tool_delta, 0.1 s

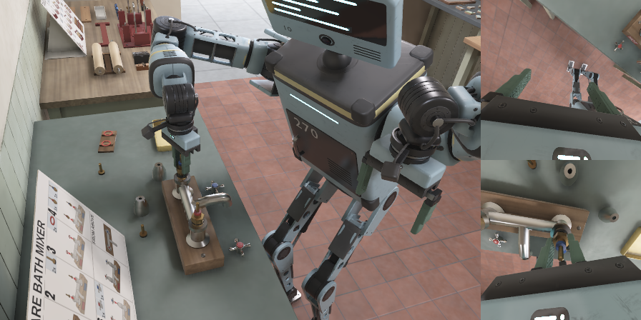R -121 709 868, 0 100 0, -66 0 75, 27. L 296 508 532, 0 100 0, -62 0 79, 110. Base. Camera 850, 3 62 79, 100 -5 0

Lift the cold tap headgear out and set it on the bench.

R500500494500500500474 L500500500 B500500500
